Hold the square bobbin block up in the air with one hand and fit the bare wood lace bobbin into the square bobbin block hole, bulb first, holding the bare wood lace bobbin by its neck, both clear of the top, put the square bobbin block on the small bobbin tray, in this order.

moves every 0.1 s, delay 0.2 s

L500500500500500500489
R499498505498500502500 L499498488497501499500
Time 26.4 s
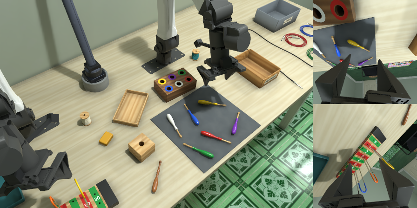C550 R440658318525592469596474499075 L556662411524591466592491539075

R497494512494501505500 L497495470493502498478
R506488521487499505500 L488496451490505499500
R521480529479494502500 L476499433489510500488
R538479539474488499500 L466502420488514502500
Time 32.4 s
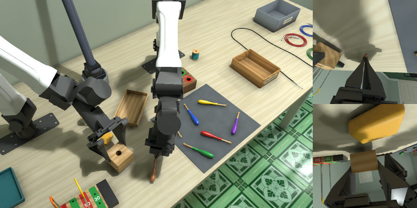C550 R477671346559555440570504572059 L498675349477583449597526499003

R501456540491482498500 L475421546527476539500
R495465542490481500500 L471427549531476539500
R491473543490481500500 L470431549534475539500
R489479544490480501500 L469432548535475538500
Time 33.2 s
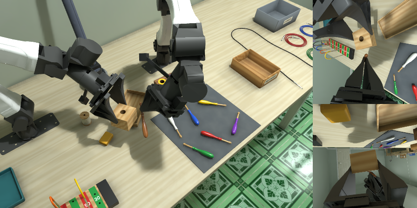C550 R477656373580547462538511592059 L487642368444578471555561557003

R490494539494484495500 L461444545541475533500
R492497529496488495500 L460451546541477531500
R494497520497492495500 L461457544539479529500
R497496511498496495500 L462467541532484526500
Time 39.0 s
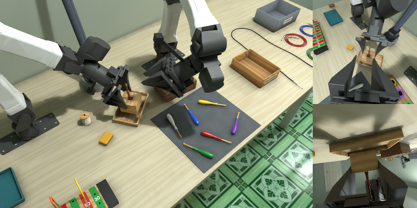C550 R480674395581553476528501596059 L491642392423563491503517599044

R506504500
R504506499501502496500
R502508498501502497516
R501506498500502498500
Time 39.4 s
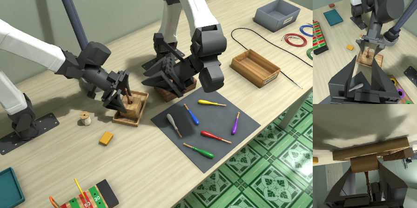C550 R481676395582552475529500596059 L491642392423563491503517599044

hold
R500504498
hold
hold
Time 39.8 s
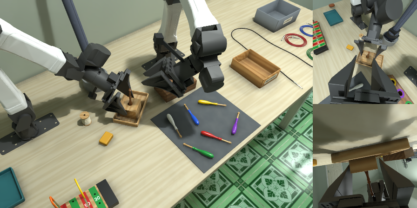C550 R481676395583551475529499596075 L491642392423563491503517599044

R486493493497504504500
R475478491495505506500
R467455495496505505500
R469429503499503499500
R477418510503501493500
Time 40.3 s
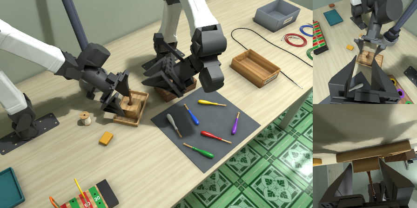C550 R477675394580554473530503595075 L491642392423563491503517599044

R482426511504501492500
R484453505502501496500
hold
R491494495
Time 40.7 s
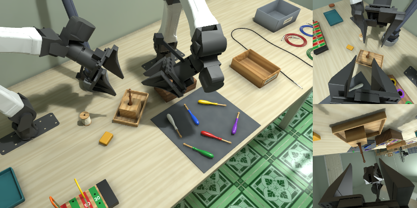C550 R473651400586547478528494596075 L491642392423563491503517599044

hold
hold
hold
hold
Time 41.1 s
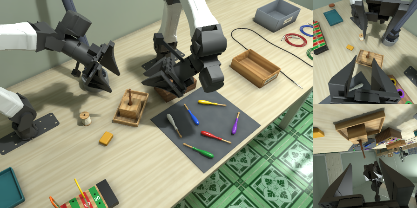C550 R471651399584549476529497596075 L491642392423563491503517599044

hold
hold
hold
hold
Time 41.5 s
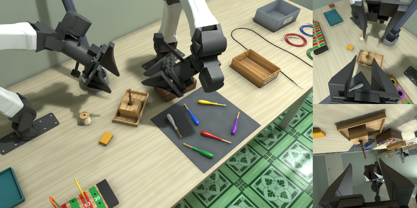C550 R470652399584549476529497596075 L491642392423563491503517599044

hold
hold
hold
hold
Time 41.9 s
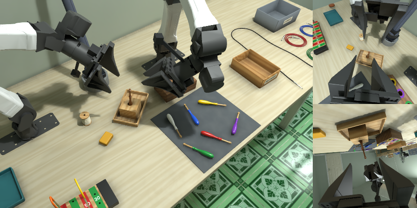C550 R470651399584549476529497596075 L491642392423563491503517599044

done
